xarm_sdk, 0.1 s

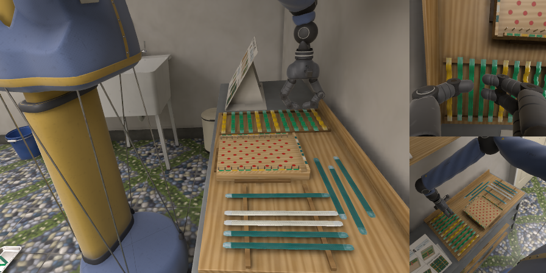R 769 217 89, 1 -11 -99, -97 -23 2, 14, tips 0 -19 159, 15 17 160, -15 17 160. Base. Camera 797 -788 499, -34 82 -46, 94 34 -9
arm.set_servo_cartesian([769.0, 217.3, 89.2, 179.1, -6.5, -76.3])
arm.set_gripper_position(77)
arm.move_thumb(0.0, -19.1, 158.9)
arm.move_index(15.2, 17.2, 159.6)
arm.move_middle(-15.2, 17.2, 159.6)
base.move(0.0, 0.0, 0.0)

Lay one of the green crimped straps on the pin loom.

arm.set_servo_cartesian([779.9, 237.3, 78.8, 179.7, -6.6, -75.6])
arm.set_gripper_position(76)
arm.move_thumb(0.0, -18.7, 158.1)
arm.move_index(15.2, 17.5, 159.7)
arm.move_middle(-15.2, 17.5, 159.7)
